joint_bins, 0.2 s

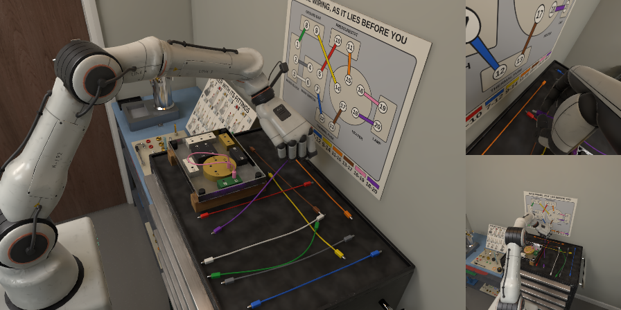R joints -15 31 79 -67 79 94, 761 42 94, 24 1 -97, 19 -98 4, 0, tips 24 52 154, 26 79 157, 9 63 94, -14 59 84, -31 58 76. Torso joints 527. Base. Camera 238 -651 740, 34 72 -60, 91 -42 0

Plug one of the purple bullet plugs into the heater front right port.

128 122 112 126 148 104 0 128 128 128 128 128 128 128 128 128 128 128 129 128 128 128 128 128 128 128
